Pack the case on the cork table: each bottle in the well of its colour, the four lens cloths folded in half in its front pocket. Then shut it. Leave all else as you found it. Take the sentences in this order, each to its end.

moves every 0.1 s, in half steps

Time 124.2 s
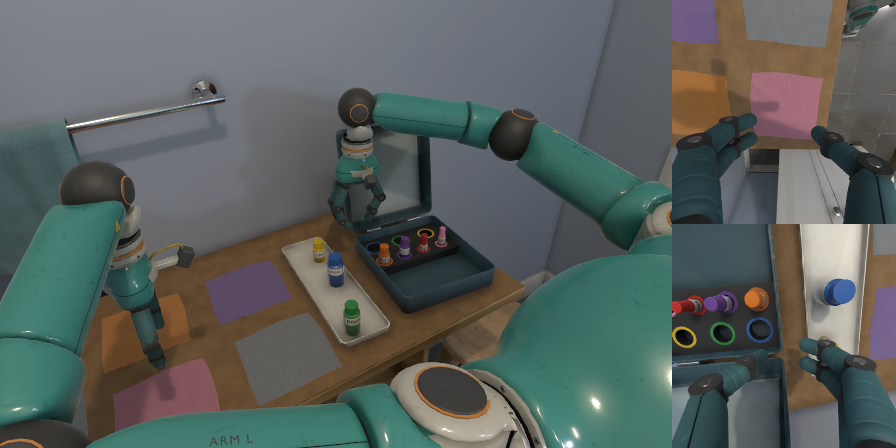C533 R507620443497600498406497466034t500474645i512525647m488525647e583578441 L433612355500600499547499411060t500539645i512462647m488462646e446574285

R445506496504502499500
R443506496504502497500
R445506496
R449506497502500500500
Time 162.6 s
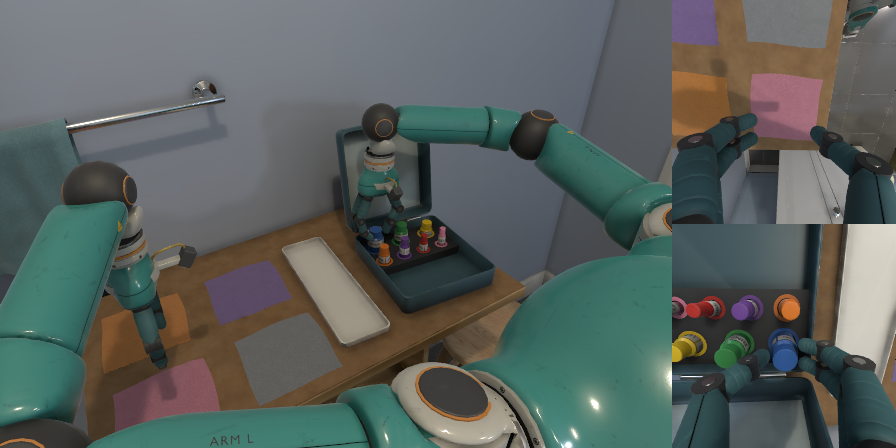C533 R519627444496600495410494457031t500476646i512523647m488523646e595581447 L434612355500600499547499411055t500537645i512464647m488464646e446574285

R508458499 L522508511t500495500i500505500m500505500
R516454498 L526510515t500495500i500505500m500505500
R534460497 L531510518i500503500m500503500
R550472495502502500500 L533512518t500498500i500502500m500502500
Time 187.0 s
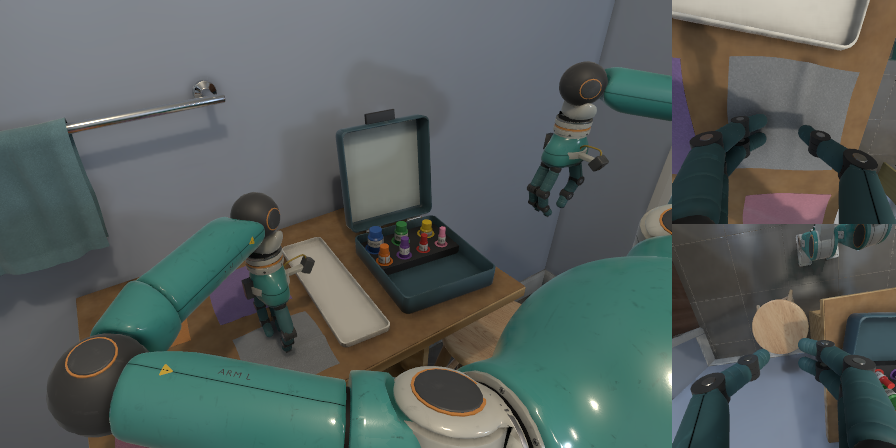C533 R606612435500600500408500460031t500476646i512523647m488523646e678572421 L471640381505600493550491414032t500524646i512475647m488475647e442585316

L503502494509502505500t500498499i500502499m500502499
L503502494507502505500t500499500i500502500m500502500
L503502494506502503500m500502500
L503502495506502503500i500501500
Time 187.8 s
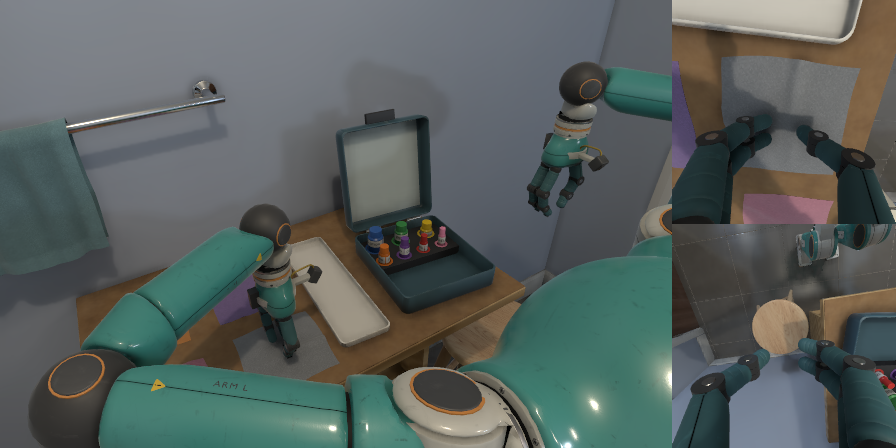C533 R606612435500600500408500460031t500476646i512523647m488523646e678572421 L472641379499600502547502412027t500523646i512479647m488479647e442584310

L500506498
hold
L500502500
L500502502
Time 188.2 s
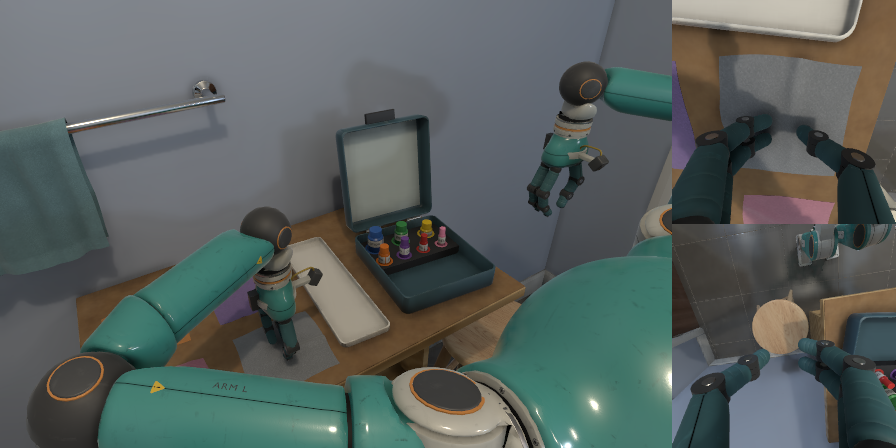C533 R606612435500600500408500460031t500476646i512523647m488523646e678572421 L472642378498600502547503412027t500523646i512479647m488479647e442585310

hold
hold
hold
L500502500
L500504500
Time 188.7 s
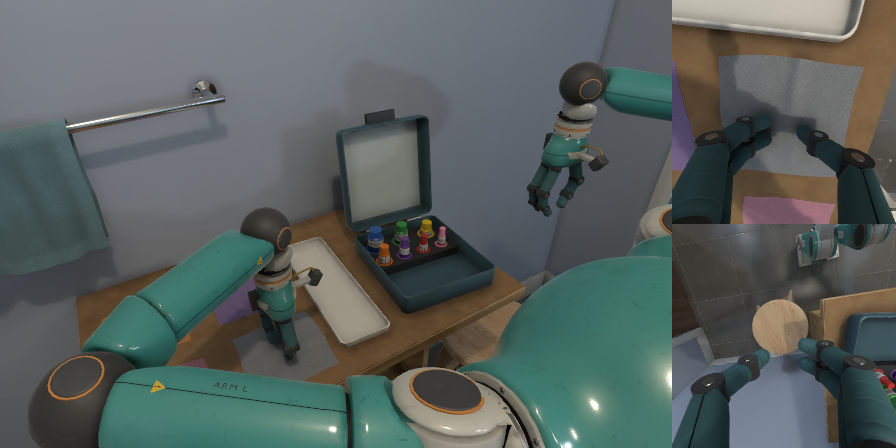C533 R606612435500600500408500460031t500476646i512523647m488523646e678572421 L472642379498600502547503412027t500523646i512479647m488479647e442585310

L500506500
L500506500
L500506500
hold
hold
L500504500
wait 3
Lt500499500i500501500m500502500
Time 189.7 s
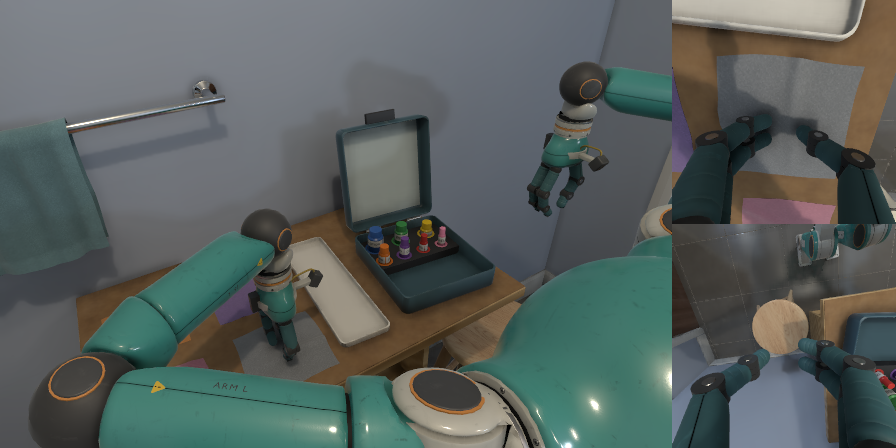C533 R606612435500600500408500460031t500476646i512523647m488523646e678572421 L472643378498600502547502412026t500522645i512479647m488479647e442585310

L500506500t500496499i500503499m500504499
Lt500493498i500505498m500506498
hold
Li500503500
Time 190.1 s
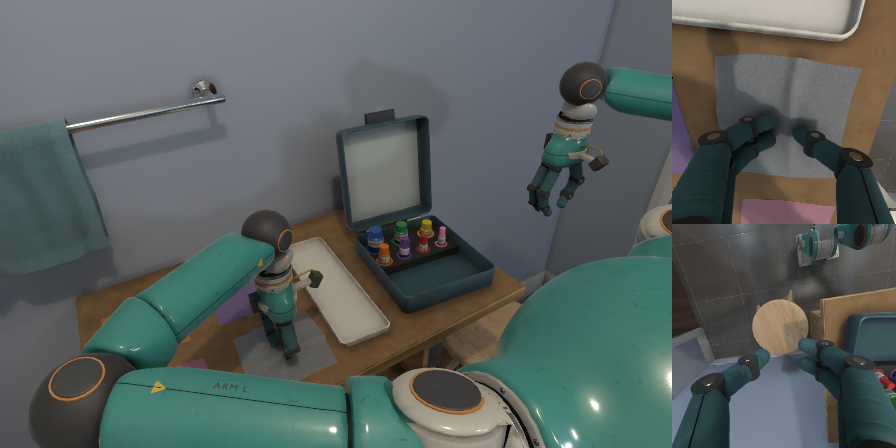C533 R606612435500600500408500460031t500476646i512523647m488523646e678572421 L472643378498600502547502412017t500517644i512483645m488484645e442585310

Li500502500m500502500
Lt500497500i500502500
Li500502500m500502500
Lt500497500i500502500
L498506502i500502500m500502500
Lt500497499i500502500m500502500
L498504502
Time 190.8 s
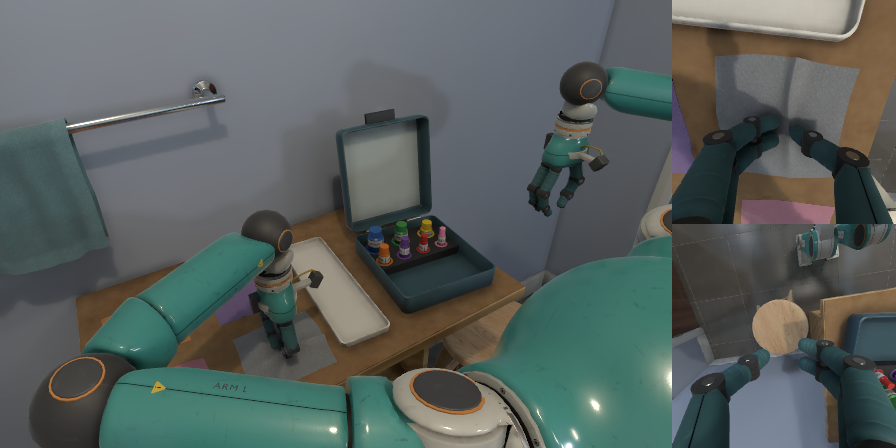C533 R606612435500600500408500460031t500476646i512523647m488523646e678572421 L472643378498600502547502412010t500515644i512487645m488488645e442585310

Lt500496500
Lt500497500i500501500m500501500
Li500501500m500501500
Lt500504502i500497502m500496502
hold
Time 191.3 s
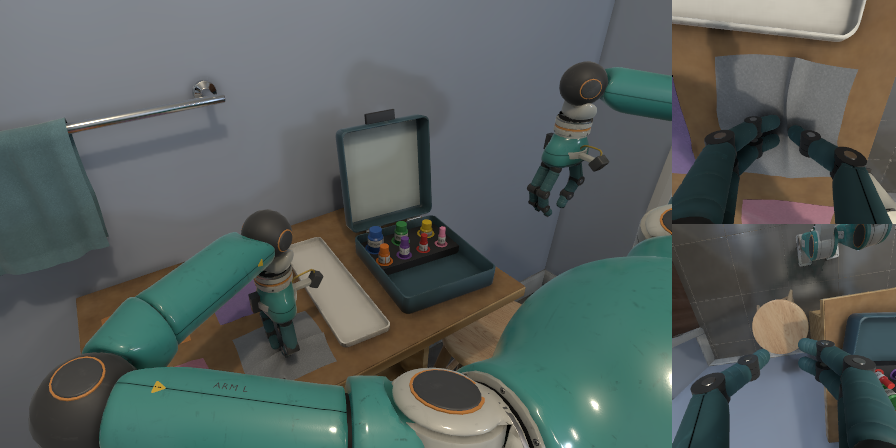C533 R606612435500600500408500460031t500476646i512523647m488523646e678572421 L472643379498600502547503412010t500513644i512487646m488487646e441585310

L500500500t500505502i500497501
L500498500t500505502
Lt500505502
Lm500499500
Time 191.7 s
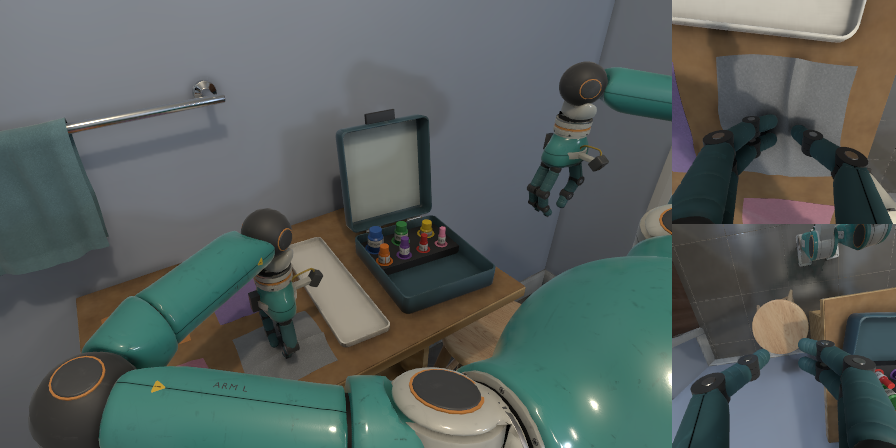C533 R606612435500600500408500460031t500476646i512523647m488523646e678572421 L472642379498600502547503412015t500517646i512485647m488485647e442585310

hold
L500500500t500503501
L500498500t500513501i500491500m500491500
L500494500t500523500i500483500m500483500
L500490500t500524498i500484500
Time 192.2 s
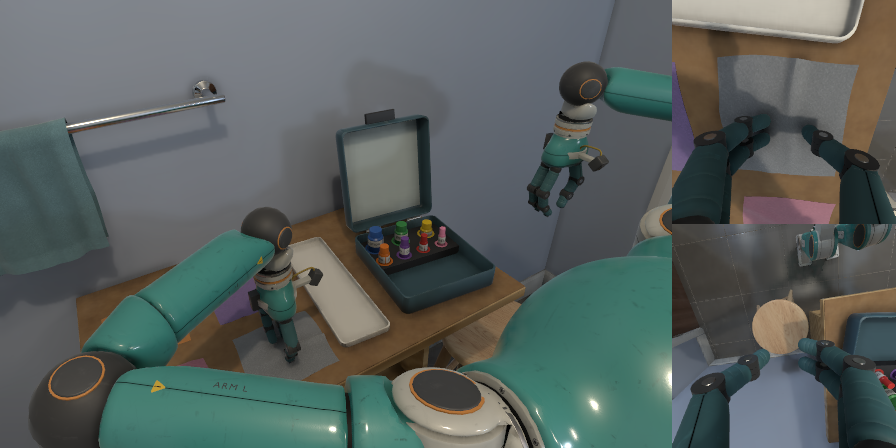C533 R606612435500600500408500460031t500476646i512523647m488523646e678572421 L472642379498600502547503412042t500533647i512474647m488474647e442585310

L500490500t500509499
Lt500498500
L498498500498500498500t500494500
L498498502
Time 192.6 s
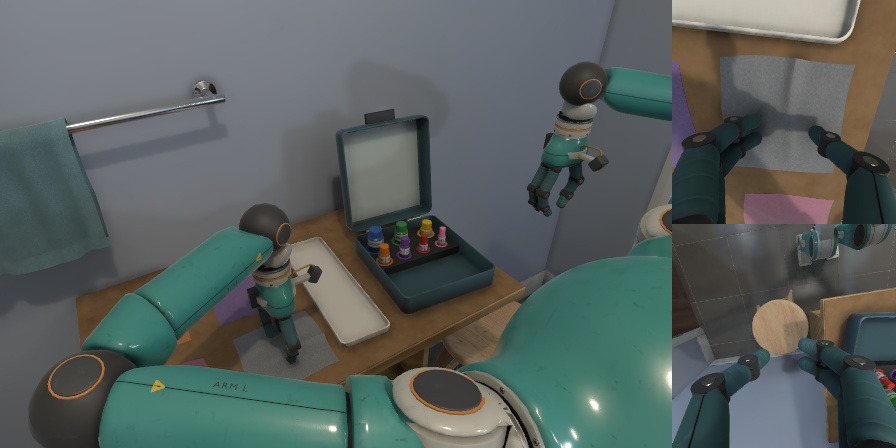C533 R606612435500600500408500460031t500476646i512523647m488523646e678572421 L472640379499600501547501412051t500535646i512467647m488467647e442585310

hold
hold
L500502500500498498500
hold
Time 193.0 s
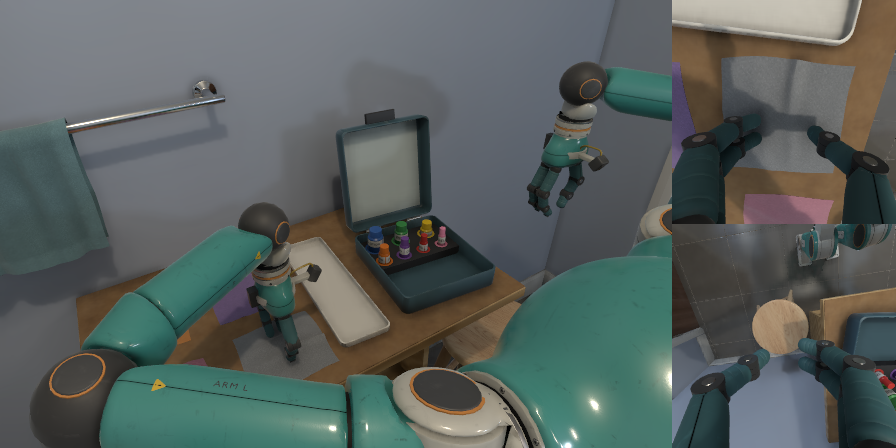C533 R606612435500600500408500460031t500476646i512523647m488523646e678572421 L472641379500600501547501412051t500535645i512467647m488467647e442585311

L500502500
L500502500
L500504500
hold
L500502500
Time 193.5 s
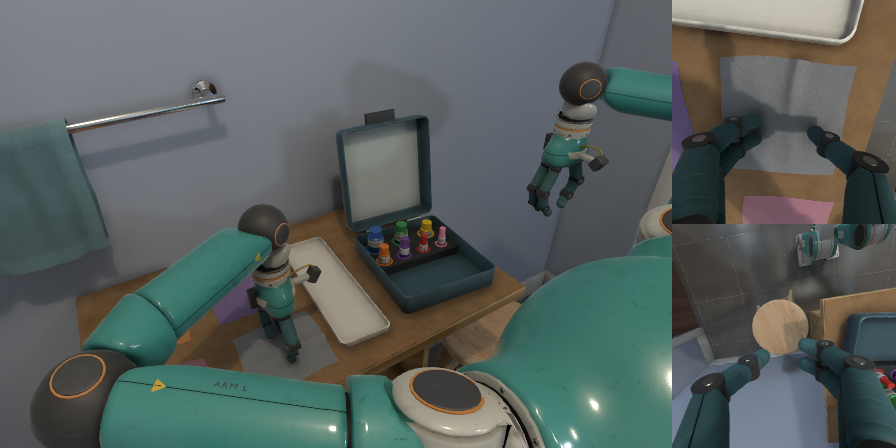C533 R606612435500600500408500460031t500476646i512523647m488523646e678572421 L472641379500600501548501412051t500535645i512467647m488467647e442585311

hold
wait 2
L500502500
L500506500
L500508500
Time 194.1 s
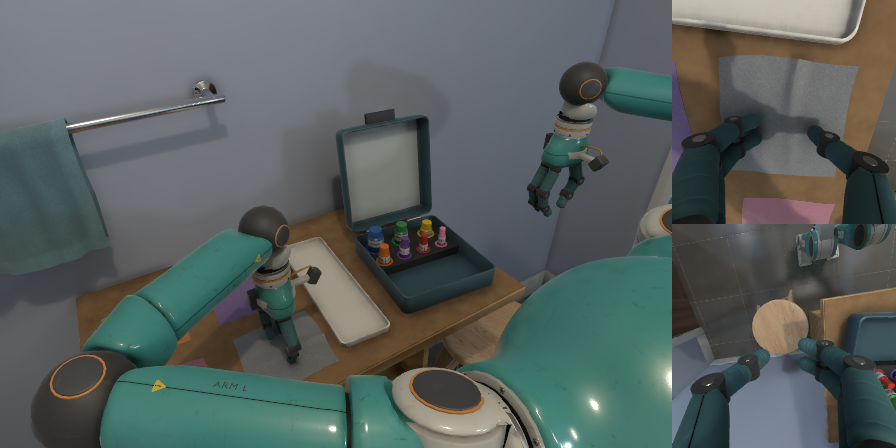C533 R606612435500600500408500460031t500476646i512523647m488523646e678572421 L472642379500600501548501412051t500535645i512467647m488467647e442585311

L500508500
L500508500
L500508500
L500510500m500499500
Lt500499500
L500508500m500499500
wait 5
Lt500496500i500503500m500503500
Lt500493499i500505499m500505499
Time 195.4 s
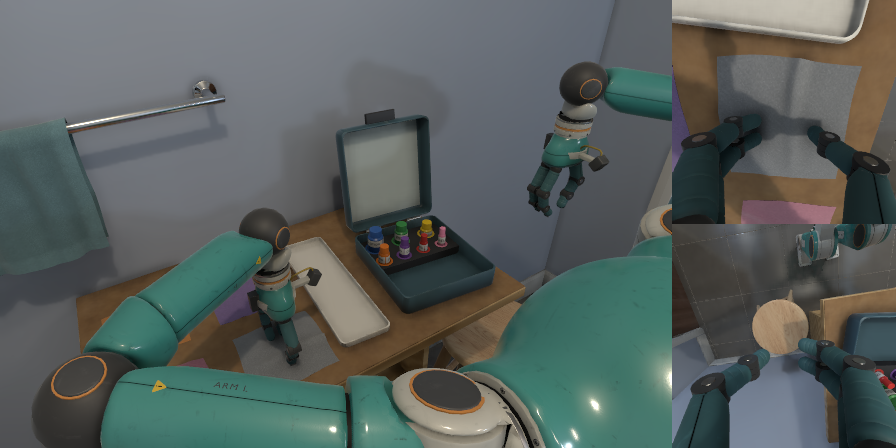C533 R606612435500600500408500460031t500476646i512523647m488523646e678572421 L472643379500600501548501412050t500535645i512467647m488468646e442586311

hold
Lt500493499i500505499m500505499
L500506500t500493499i500504500
Lm500503500
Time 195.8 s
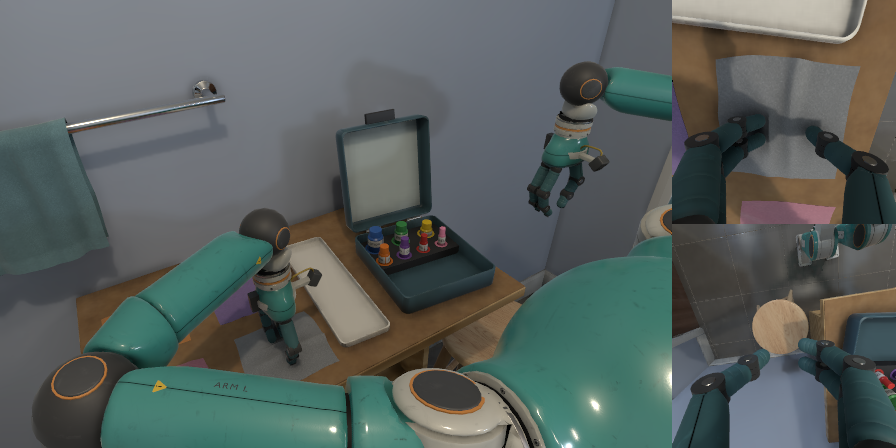C533 R606612435500600500408500460031t500476646i512523647m488523646e678572421 L473643379500600500547500412043t500532645i512472646m488472645e441586311

L498508500t500493499i500503500m500503500
Li500503500m500503500
Lt500494500m500503500
Li500504500m500503500
